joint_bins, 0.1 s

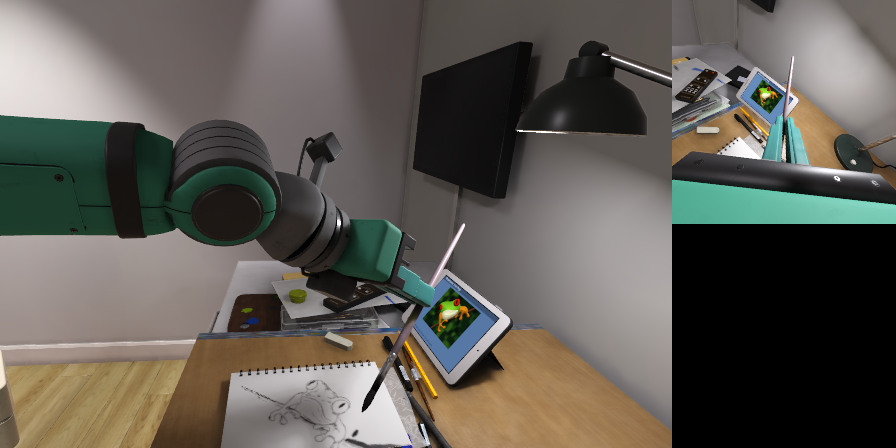R joints -1 72 -84 65 -86 33 -42, 707 612 175, 14 83 -54, 98 -3 21, 7. Camera 907 259 366, -67 69 -27, 70 71 5

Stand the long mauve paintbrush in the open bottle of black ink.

133 120 134 132 131 118 122 0
